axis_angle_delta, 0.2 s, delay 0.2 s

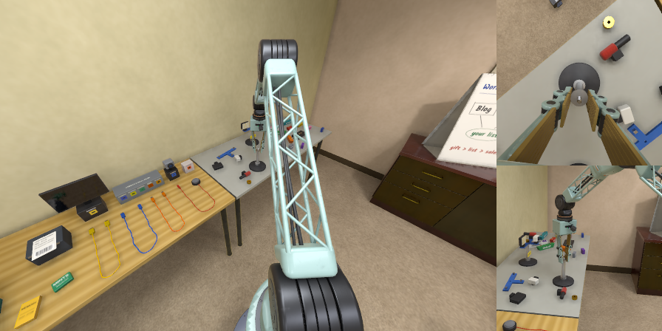R 744 -624 164, 0 0 -100, 72 69 0, 32. Camera 43 150 812, 57 -55 -61, -69 -72 0

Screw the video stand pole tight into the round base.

position: -0.1 0.1 0.0; rotation: 0.00 0.00 -1.00 36.9; gripper: 0.0
